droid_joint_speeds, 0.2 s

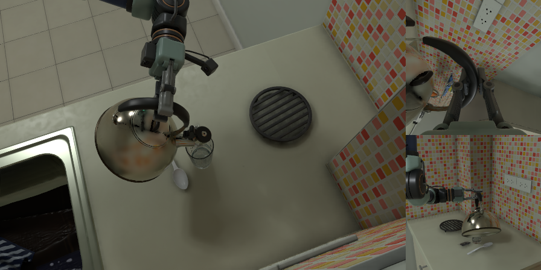R joints -60 -24 96 -93 -81 -10, 303 68 1166, 94 -34 0, 16 44 88, 15. Torso joints 592. Base. Camera 589 70 1680, -39 9 -92, 33 94 -5

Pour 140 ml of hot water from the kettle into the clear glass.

[0.00, 0.00, 0.00, 0.02, 0.00, -0.06, 1.00, 0.000, 0.000, 0.000, 0.00]
